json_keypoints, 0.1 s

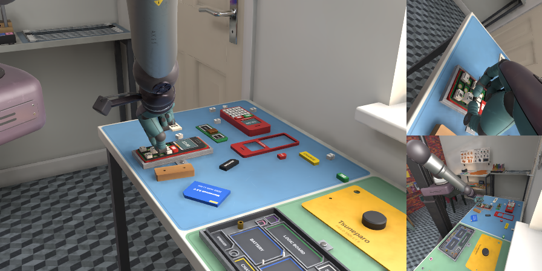R 399 -92 29, 19 -12 -97, 55 83 0, 3, tips 18 34 106, 18 58 108, 7 45 62, -10 42 56, -22 42 51. Base. Camera -260 -647 450, 76 51 -41, 56 -83 0
{"arm": {"points": [376.0, -77.1, 146.0, 392.6, -101.0, 29.0, 405.0, -82.1, 29.1], "thumb": [18.0, 33.6, 106.2], "index": [18.3, 57.7, 108.3], "middle": [6.7, 44.9, 62.5], "ring": [-10.4, 42.1, 56.2], "little": [-22.0, 41.8, 51.2]}, "base": [0.0, 0.0, 0.000]}

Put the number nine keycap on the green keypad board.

{"arm": {"points": [376.4, -77.5, 145.0, 393.6, -100.2, 28.0, 404.6, -83.4, 28.0], "thumb": [18.2, 38.1, 104.1], "index": [19.1, 52.8, 105.5], "middle": [6.7, 44.9, 62.4], "ring": [-10.6, 42.3, 55.9], "little": [-21.6, 41.9, 51.3]}, "base": [-0.2, -0.1, 0.000]}
